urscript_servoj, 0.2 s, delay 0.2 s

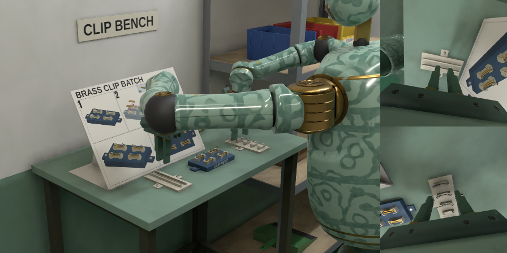R joints 102 27 -109 81 -111 87 -153, 566 -154 40, 0 0 -100, 1 -100 0, 52. L joints 96 47 -91 96 119 -104 -8, 532 252 83, 1 0 -100, 100 1 1, 18. Torso joints 271. Base. Camera -453 1203 661, 64 -69 -33, -73 -68 0
servoj([1.7879, 0.4628, -1.8960, 1.4098, -1.9334, 1.5127, -2.6629]) # right
rq_move(133) # right
servoj([1.6762, 0.8163, -1.5834, 1.6682, 2.0747, -1.8163, -0.1377]) # left
rq_move(213) # left
set_torso([0.271])
set_base([0.000, 0.000, 0.0000])

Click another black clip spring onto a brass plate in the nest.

servoj([1.7746, 0.4619, -1.8981, 1.4060, -1.9388, 1.4992, -2.6570]) # right
set_base([0.000, 0.000, 0.0001])
